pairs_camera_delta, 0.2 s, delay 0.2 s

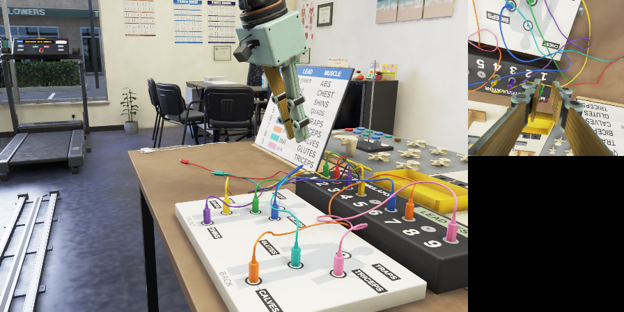R 135 -59 849, 32 84 44, -45 -28 85, 21. Base. Camera 1117, 0 -97 -25

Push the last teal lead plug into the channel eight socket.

position x=-29 y=-1 z=+44 rotation rx=-1.4 ry=+2.1 rz=+18.0 | base forward=+0 left=+0 turn_left=+0.0
